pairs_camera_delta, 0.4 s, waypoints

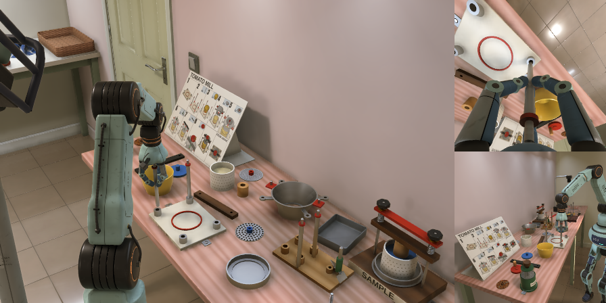R -239 101 1650, 0 87 50, -75 -32 57, 7, tips 0 -12 146, 10 5 146, -10 5 145. Base. Camera 1043, 0 -87 -49

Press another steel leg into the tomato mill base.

position x=+0 y=+3 z=+2 rotation rx=+0.1 ry=+0.0 rz=+0.1 grip=-7 thumb thumb_x=+0 thumb_y=+11 thumb_z=-5 index index_x=-14 index_y=-8 index_z=-8 middle middle_x=+13 middle_y=-8 middle_z=-8 | base forward=+0 left=+0 turn_left=+0.0
